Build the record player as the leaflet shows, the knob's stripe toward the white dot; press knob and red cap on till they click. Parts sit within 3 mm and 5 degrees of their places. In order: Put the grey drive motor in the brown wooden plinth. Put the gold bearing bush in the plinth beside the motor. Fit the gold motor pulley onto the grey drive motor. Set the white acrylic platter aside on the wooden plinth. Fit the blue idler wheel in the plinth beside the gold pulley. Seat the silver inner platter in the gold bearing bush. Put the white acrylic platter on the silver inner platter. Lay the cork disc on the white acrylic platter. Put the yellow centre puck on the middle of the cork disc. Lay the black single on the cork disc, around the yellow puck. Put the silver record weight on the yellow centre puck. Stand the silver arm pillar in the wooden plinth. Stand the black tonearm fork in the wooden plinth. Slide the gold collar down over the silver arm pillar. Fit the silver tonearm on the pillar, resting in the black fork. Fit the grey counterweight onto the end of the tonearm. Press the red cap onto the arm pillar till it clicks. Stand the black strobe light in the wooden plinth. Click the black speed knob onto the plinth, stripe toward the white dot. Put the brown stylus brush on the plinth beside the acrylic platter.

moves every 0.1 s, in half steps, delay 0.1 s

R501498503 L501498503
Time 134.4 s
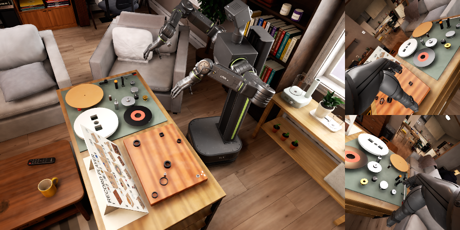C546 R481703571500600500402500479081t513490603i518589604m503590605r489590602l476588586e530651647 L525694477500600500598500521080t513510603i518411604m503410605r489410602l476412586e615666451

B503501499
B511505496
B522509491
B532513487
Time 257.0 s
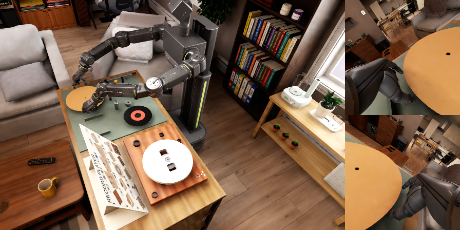C546 R357756553510598482413500452041t513503605i513576605m505537562r492533556l482533550e424703628 L388756498490598517588500548041t513497604i513424605m505463563r492466555l482468550e488705502

R508498492 L500498510
R508498492 L500498510
hold
hold
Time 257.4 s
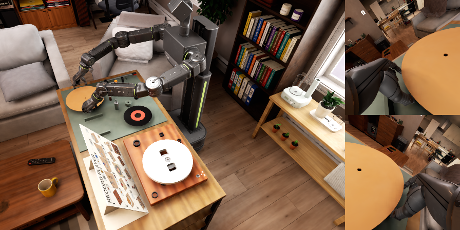C546 R358756552510598483413500452041t512503605i513576605m505537562r492533556l482533550e424703627 L387756500491598517587500548041t512497604i513424605m505463563r492466555l482468550e488705503

hold
R504478499 L503478503t501499500
R506458499 L503456503i500501500e497478495
R506430499t502500500 L505428503t502499500e499464487
R508410500 L507410506e502454484
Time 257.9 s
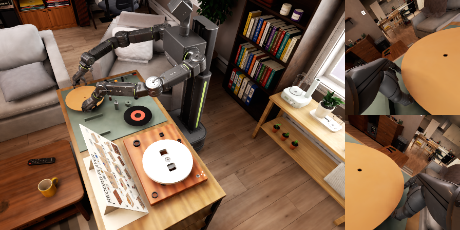C546 R358754552510598483412500452041t511503604i512576605m505537562r492533556l482533550e424702628 L387754500491598517587500549041t511497604i512424605m505463563r492466555l482468550e488704502

R512400503 L511400507
R516396504i501499500e494448515 L515398508t503499500
R524396510t503500500 L523398514
R534400514 L533400518
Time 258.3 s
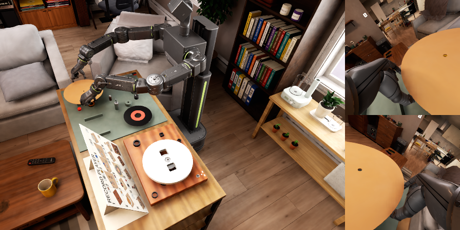C546 R359740552509598482412500452041t511503604i512576605m505537562r492533556l482533550e423695631 L388740501490598517587500549041t511497604i512424605m505463563r492466555l482468550e489697499

R546408521t503501500 L545408525
R555422527 L553422529t504499501
R550454524 L549454526i502501501
R539486517t503501500 L536488521
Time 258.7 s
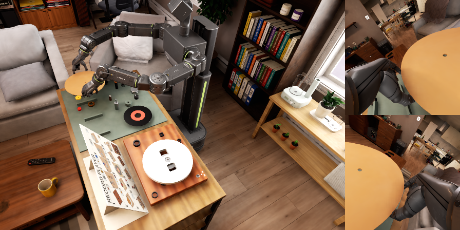C546 R365725555509598482412500452041t512503604i512576605m505537562r492533556l482533550e422688638 L394725504490598517587501549041t511497604i512424605m505463563r492466555l482468550e493691493

R522506509i501499500 L522506513t504499500
R512508503t504501501 Lt501500500i500502500m500500499
Li500501500r500500499l500499499
Lm500500498
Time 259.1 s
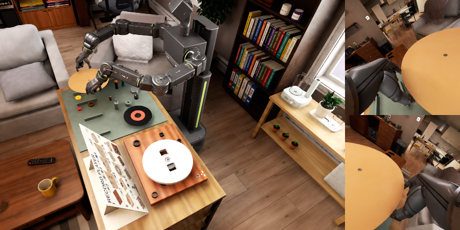C546 R369724558509598483412500452041t512503604i512576605m505537562r492533556l482533550e423688643 L398724506490598517587500549041t512498605i513424606m505463563r492466555l482468550e496691490

hold
Ri502500500
Rt504502500 B500502500
B499507499
B497516497
